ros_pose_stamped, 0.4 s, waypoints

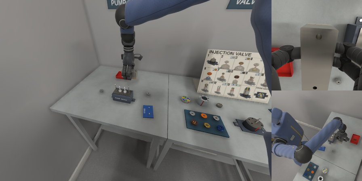R 738 77 103, 1 0 -100, -98 21 -1, 37, tips 0 -30 159, 15 30 160, -15 30 160. Base. Head 3 40. Camera 142 2 479, 76 4 -65, 5 -100 0
pose: {position: {x: 0.7381, y: 0.0768, z: 0.1031}, orientation: {x: -0.630, y: 0.777, z: -0.001, w: 0.004}}
gripper: {position: 0.0373}
thumb: {thumb_x: 0.0000, thumb_y: -0.0301, thumb_z: 0.1586}
index: {index_x: 0.0152, index_y: 0.0297, index_z: 0.1597}
middle: {middle_x: -0.0152, middle_y: 0.0297, middle_z: 0.1596}
base: {forward: 0.0000, left: 0.0000, turn_left: 0.000}
head: {pan: 0.053, tilt: 0.701}

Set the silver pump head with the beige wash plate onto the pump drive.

pose: {position: {x: 0.6612, y: 0.0992, z: 0.1424}, orientation: {x: -0.630, y: 0.777, z: 0.000, w: 0.002}}
gripper: {position: 0.0228}
thumb: {thumb_x: 0.0000, thumb_y: -0.0095, thumb_z: 0.1483}
index: {index_x: 0.0152, index_y: 0.0132, index_z: 0.1526}
middle: {middle_x: -0.0152, middle_y: 0.0127, middle_z: 0.1524}
base: {forward: 0.0000, left: -0.0001, turn_left: -0.001}
head: {pan: 0.055, tilt: 0.701}
